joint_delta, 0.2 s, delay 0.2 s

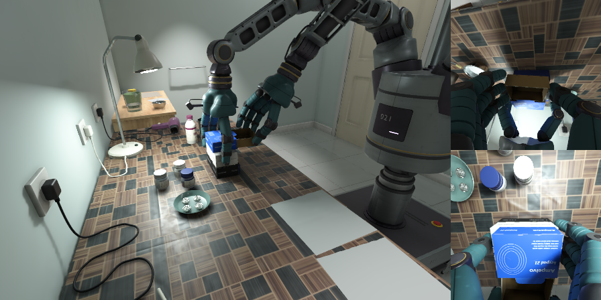R joints -15 75 -29 48 9 57 94, 930 -112 88, 7 0 -100, -3 -100 -1, 143, tips 0 -91 232, 37 81 234, 0 81 234, -37 81 234. L joints -4 56 22 104 -106 34 9, 791 -105 142, 51 -14 -85, 15 99 -8, 107, tips 0 71 232, 37 -59 235, 0 -64 235, -37 -58 234. Torso joints 111. Camera 1160 661 453, -28 -86 -42, -94 33 -4

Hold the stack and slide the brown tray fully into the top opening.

R499501498499499501502484t500510501i500495500m500493500r500493500 L501503498488512496486485t500497500i500500500m500505500r500500500
